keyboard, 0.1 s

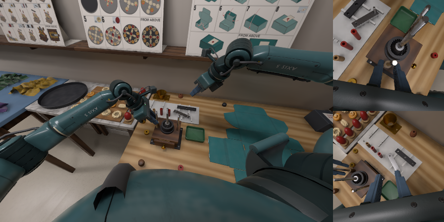R 129 291 403, -33 87 37, 75 0 66, 29. L -53 401 336, 50 86 9, 15 1 -99, 23. Base. Head -20 46. Camera 530, 0 72 70, 100 0 0

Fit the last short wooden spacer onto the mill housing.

R> a17 f13 w7 L> a2 r21 s1
